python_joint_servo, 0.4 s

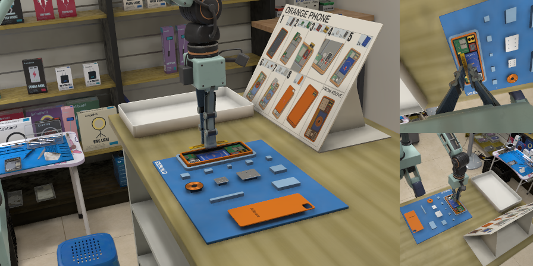R joints -33 37 -18 93 14 53 12, 529 183 51, -1 0 -100, -4 -100 0, 10. Torso joints 334. Camera 150 -782 467, 33 87 -36, 93 -37 -7
arm.servo_j([-0.580, 0.643, -0.321, 1.618, 0.242, 0.924, 0.209])
arm.gripper.move(0.010)
torso.move(0.334)

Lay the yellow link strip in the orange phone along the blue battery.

arm.servo_j([-0.585, 0.667, -0.312, 1.604, 0.249, 0.909, 0.220])
arm.gripper.move(0.008)
